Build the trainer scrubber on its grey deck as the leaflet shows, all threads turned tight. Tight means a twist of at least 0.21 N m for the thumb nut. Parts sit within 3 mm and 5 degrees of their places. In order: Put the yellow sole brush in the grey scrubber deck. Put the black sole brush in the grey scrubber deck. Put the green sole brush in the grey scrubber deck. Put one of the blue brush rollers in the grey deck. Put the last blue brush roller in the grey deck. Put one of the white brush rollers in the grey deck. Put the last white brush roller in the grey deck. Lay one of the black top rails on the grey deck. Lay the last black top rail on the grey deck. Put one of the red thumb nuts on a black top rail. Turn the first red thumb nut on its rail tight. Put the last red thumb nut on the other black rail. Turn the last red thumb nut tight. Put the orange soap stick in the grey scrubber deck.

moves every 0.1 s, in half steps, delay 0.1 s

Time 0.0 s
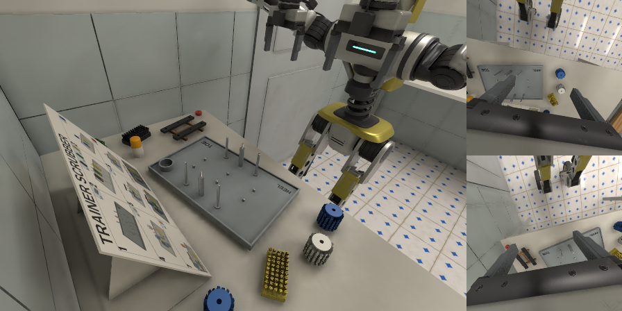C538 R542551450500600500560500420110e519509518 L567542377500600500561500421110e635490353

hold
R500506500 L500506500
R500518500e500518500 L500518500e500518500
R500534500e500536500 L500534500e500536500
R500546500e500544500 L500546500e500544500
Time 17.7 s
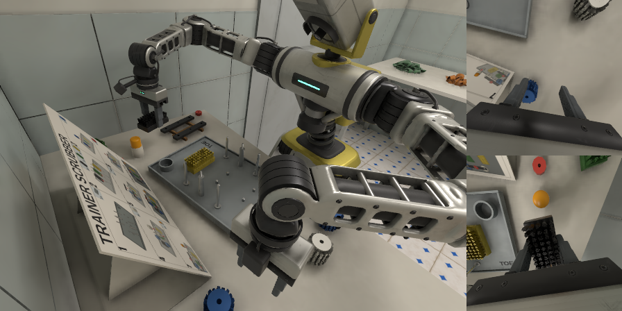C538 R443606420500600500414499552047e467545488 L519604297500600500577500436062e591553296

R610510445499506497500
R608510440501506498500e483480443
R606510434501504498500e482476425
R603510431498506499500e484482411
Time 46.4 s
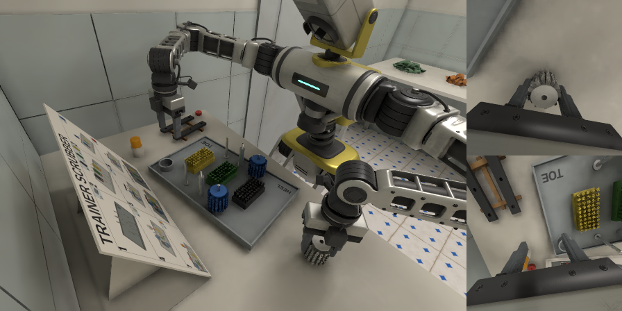C538 R457604408500600500575500433068e464549479 L557623322500600500599500483052e625559299

Re500502500 L484432523e475476492
L472426545
L457438566
L447454584
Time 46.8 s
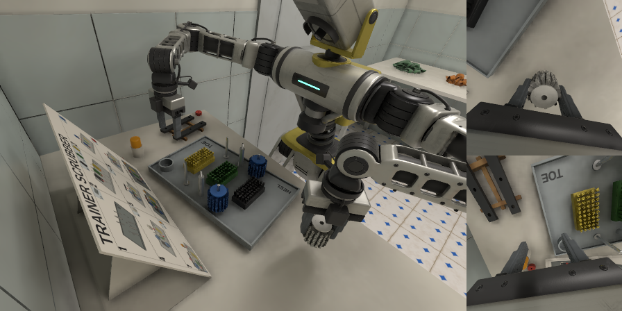C538 R457604407500600500575500433068e464549479 L554609327500600500599500483052e620555297

L439468593
L436476599e363470509
L435480601
L435480601
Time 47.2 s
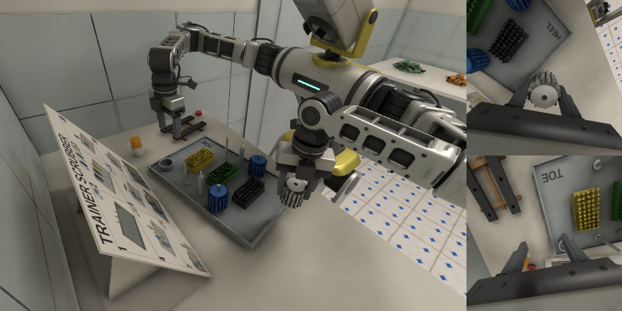C538 R457604408500600500575500433068e464549479 L541601347500600500599500483052e592549296

L435480603
L435480603
L435480601e394474575
L435480601
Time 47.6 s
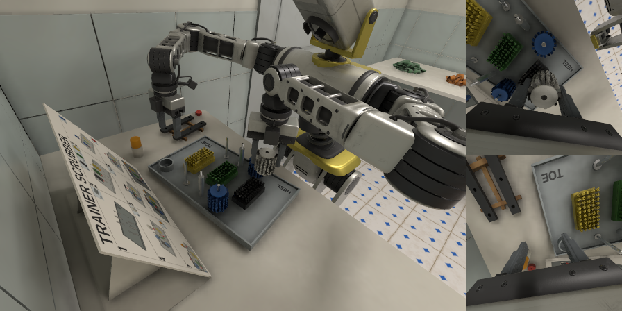C538 R457604408500600500575500433068e464549479 L526597369501600500599499483052e563544307

L434480600
L434480600
L437486597
L444494587
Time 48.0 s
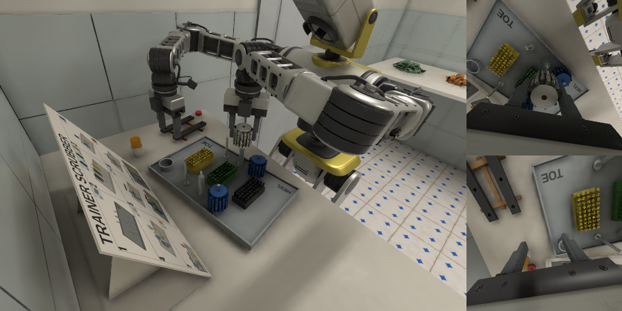C538 R457604408500600500575500433068e464549479 L512592391501600500599499483052e544539327

L461512555
L481528524
L492522508
L497508501
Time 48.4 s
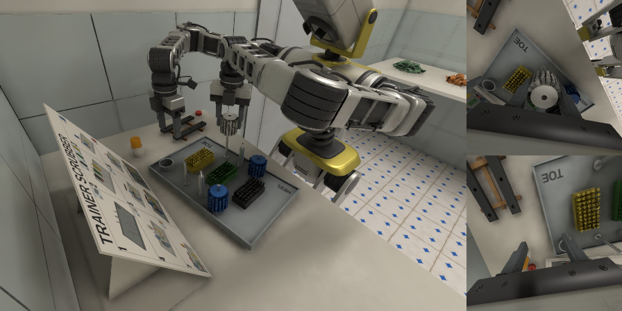C538 R457604408500600500575500433068e464549479 L503594405500600500599500483052e536540340

hold
hold
L499504497
L499508497
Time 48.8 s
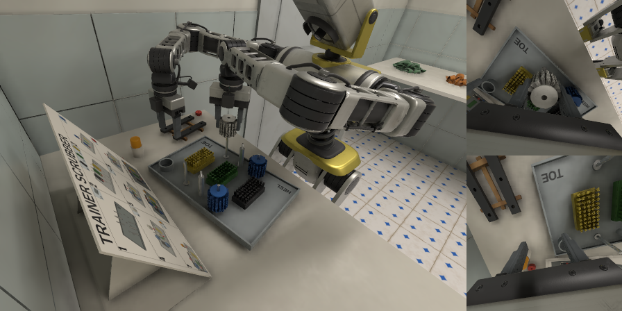C538 R457604408500600500575500433068e464549479 L503596405500600500599500483052e535541340

L500510500
L500514500
L500520500
L500530500
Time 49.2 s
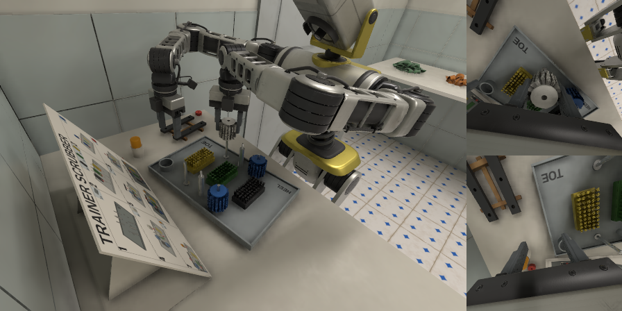C538 R457604408500600500575500433068e464549479 L503598405500600500599500483052e535542340

L500546500
L500558500
L500562500
L500558500
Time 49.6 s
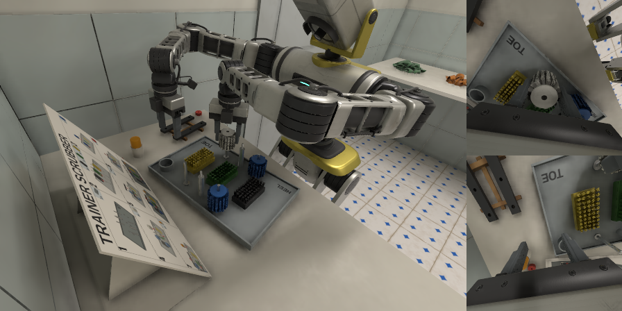C538 R457604408500600500575500433068e464549479 L503609405500600500599500483052e534547340

L500542500
L500526500
L500512500
hold
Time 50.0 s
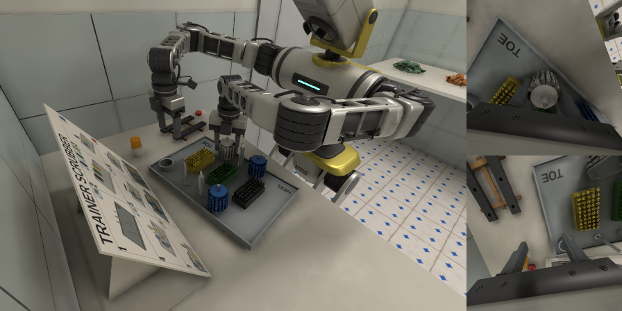C538 R457604408500600500575500433068e464549479 L503618405500600500599500483052e534552340

hold
L500502500500500500516
hold
hold
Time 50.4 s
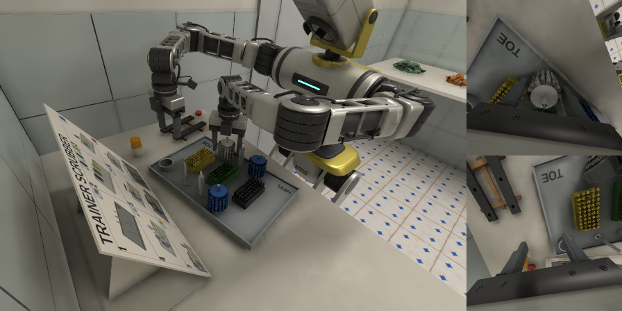C538 R457604408500600500575500433068e464549479 L503618405500600500599500483068e534552340

hold
R489500500501512498500 L500484500
R471500501504532495500 L500458500
R457500499508548491500 L503432493
R449500498507558488500e494492473 L511414485
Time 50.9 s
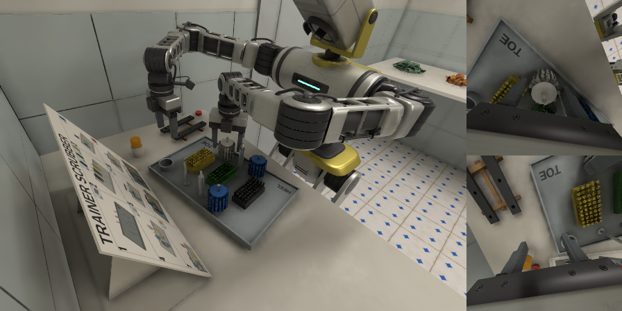C538 R454604408502600501566500425068e463549478 L503614405500600500599500483068e534550340

R441498497505568487500 L526416465
R435496494506576485500 L545432439
R434500487505580483500 L551452431
R434498481501580483500 L541470446
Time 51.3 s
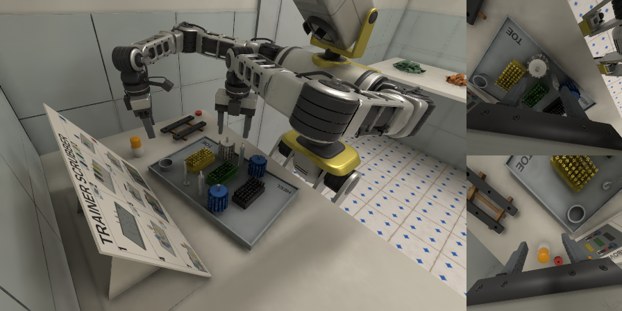C538 R441604407514599503521500402068e462549471 L509596397499600500599501483068e540541331

R433498478496580483500 L524484469
R433498474494580484500 L510494487
R434498466491580485500
R436498457490580487500
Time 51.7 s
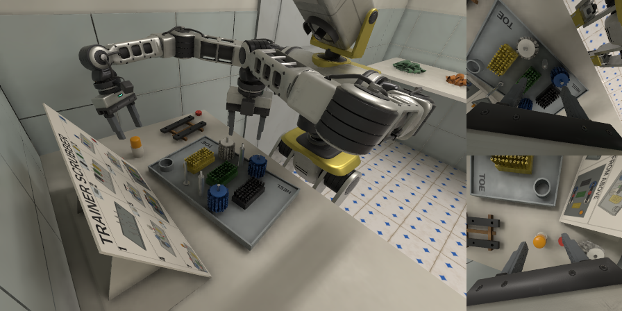C538 R427603402526596489460500408068e460551462 L515592389499600500599501483068e546539323

R439498450488580488500
R439498444485580489500
R440504442486578492500
R444514443486572496500
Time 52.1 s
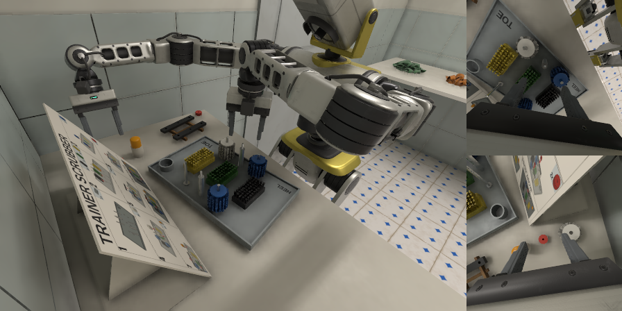C538 R413603391522591465414501448068e460554451 L515592389500600500599500483068e546539324

R453524456487556499500
R470534474491536501500
R484530487495518502500
R495514496
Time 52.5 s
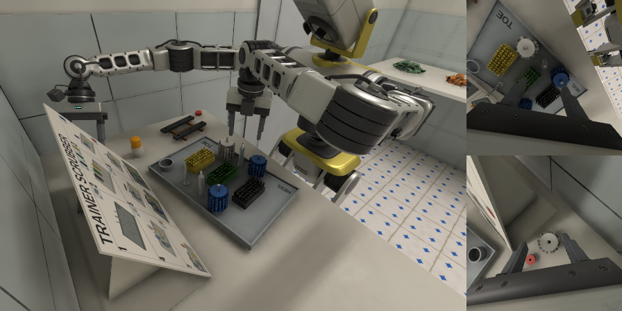C538 R404608381506587451401501489068e461558447 L515592389500600500599500483068e546539324

hold
hold
hold
R497526501
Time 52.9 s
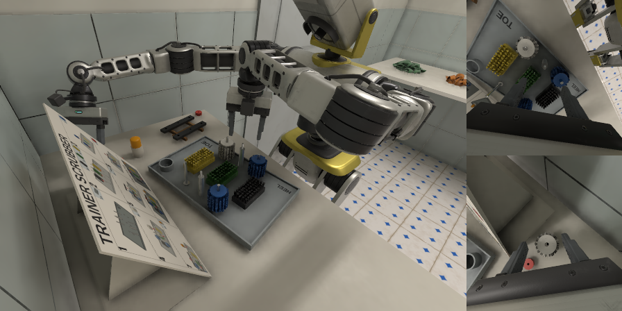C538 R403610381504587450400500491068e461559448 L515592389500600500599500483068e546539324

R497548503
R497556501
R497546501
R500528500
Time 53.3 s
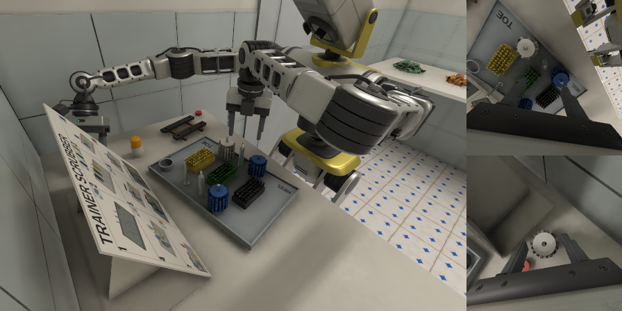C538 R402618381504587450400500491068e461563446 L515592389500600500599500483068e546539324

R500508500500500500460
R500500500500500500460
R500500500500500500460
R500500500500500500490
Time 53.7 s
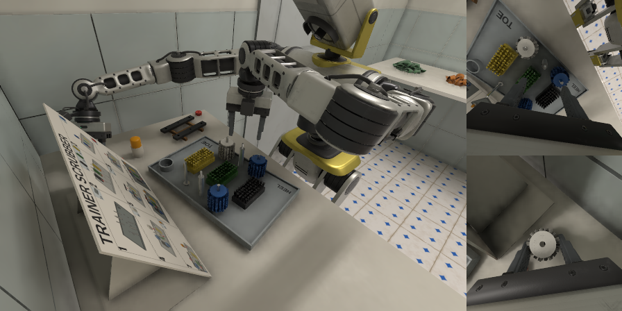C538 R402622381504587450400500491053e462565445 L515592389500600500599500483068e546539324

R500496500500500500490
R502474501500500500490
R505448504
R516428518e490452559
R533424536
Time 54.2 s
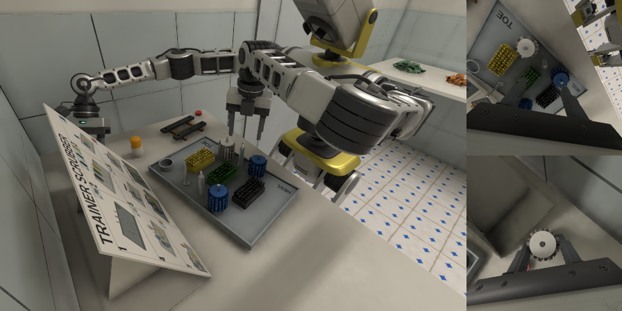C538 R403616381504587450400500491053e461562448 L515592389500600500599500483068e546539324

R553442553
R567462561
R586472549
R605474529
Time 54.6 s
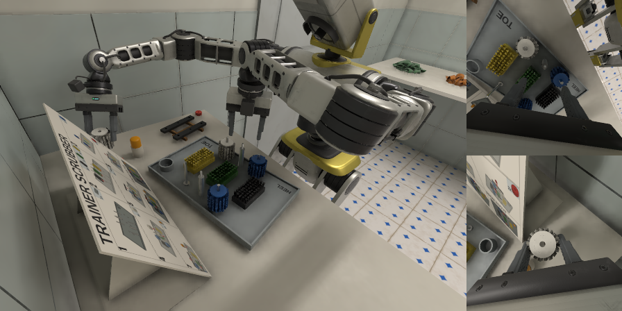C538 R413603392504587450400499491053e461553471 L515592389500600500599500483068e546539324

R613474500501500498500
R613474474
R608474455
R604474444
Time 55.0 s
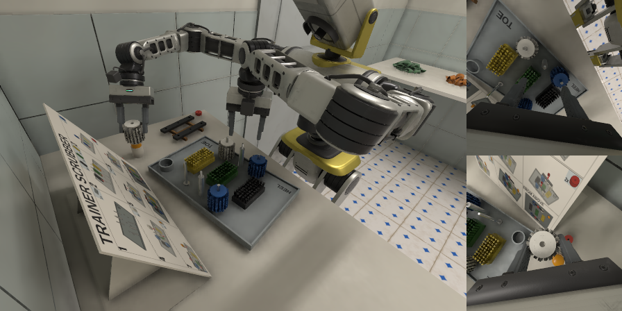C538 R437598393504587450400500492053e466551486 L515592389500600500599500483068e546539324

R601474436e491474466
R599474436e489468454
R596478437
R590486441
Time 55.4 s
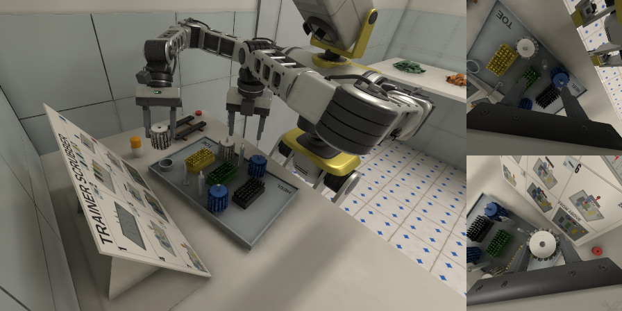C538 R460592380504587450400500491053e464545479 L515592389500600500599500483068e546539324

R566504456
R534524475
R512526492
R503512499
